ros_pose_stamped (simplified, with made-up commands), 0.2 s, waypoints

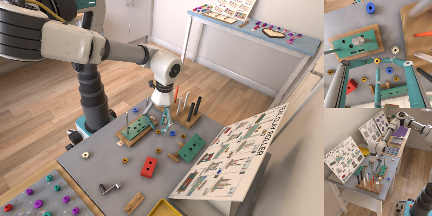R 545 -30 42, 1 -1 -100, 70 71 0, 31, tips 0 -22 199, 19 11 200, -19 11 200. Base. Camera 835 -450 637, -41 60 -69, 76 64 10
pose: {position: {x: 0.5451, y: -0.0299, z: 0.0417}, orientation: {x: 0.379, y: 0.925, z: -0.001, w: 0.005}}
gripper: {position: 0.0306}
thumb: {thumb_x: 0.0000, thumb_y: -0.0218, thumb_z: 0.1994}
index: {index_x: 0.0188, index_y: 0.0106, index_z: 0.1995}
middle: {middle_x: -0.0188, middle_y: 0.0106, middle_z: 0.1995}
base: {forward: 0.0000, left: 0.0000, turn_left: 0.000}

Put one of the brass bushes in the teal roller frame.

pose: {position: {x: 0.5451, y: -0.0306, z: 0.0317}, orientation: {x: 0.379, y: 0.925, z: -0.001, w: 0.005}}
gripper: {position: 0.0309}
thumb: {thumb_x: 0.0000, thumb_y: -0.0211, thumb_z: 0.1996}
index: {index_x: 0.0192, index_y: 0.0107, index_z: 0.1996}
middle: {middle_x: -0.0192, middle_y: 0.0107, middle_z: 0.1996}
base: {forward: 0.0001, left: 0.0000, turn_left: 0.000}
